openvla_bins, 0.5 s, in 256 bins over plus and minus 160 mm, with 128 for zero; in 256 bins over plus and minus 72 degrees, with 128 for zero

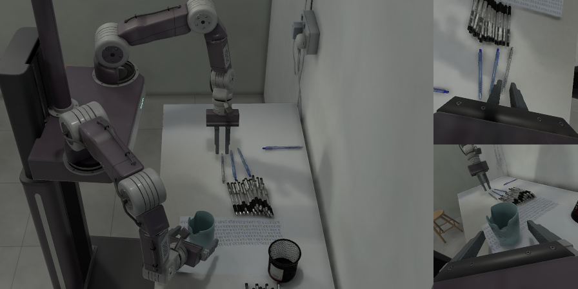R -61 273 1775, 33 -17 93, 92 28 -28, 110. L 19 19 2088, -1 91 41, -100 0 -3, 22. Camera 1485, 2 -73 -68

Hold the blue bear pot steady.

143 121 169 128 128 129 255 128 143 142 128 128 128 50
